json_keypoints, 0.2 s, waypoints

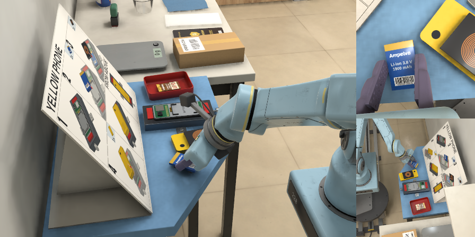R 444 -43 24, 53 -34 -78, -56 -83 -1, 37. Camera 549 644 633, -9 -80 -60, -99 13 -2
{"arm": {"points": [380.2, -1.4, 117.1, 459.5, -19.1, 24.4, 428.0, -66.1, 23.7]}}

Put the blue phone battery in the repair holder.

{"arm": {"points": [380.9, -1.0, 117.3, 449.4, -34.9, 24.2, 438.0, -51.3, 24.0]}}
